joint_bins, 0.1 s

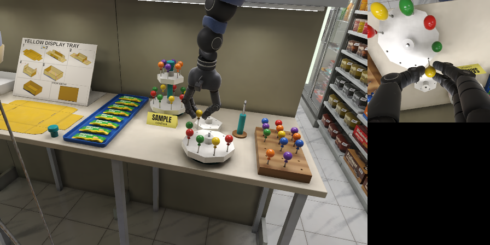R joints 1 107 -52 124 -29 -14 53, 377 -658 94, 16 -1 -99, 56 83 8, 15, tips 0 -19 176, 15 18 178, -15 19 178. Torso joints 881. Base. Camera -384 -432 464, 87 -19 -46, -19 -98 5

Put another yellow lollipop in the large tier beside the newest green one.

128 127 128 128 128 127 128 1 128 128 128 128 128 128 128 128 128 128 128 128 128
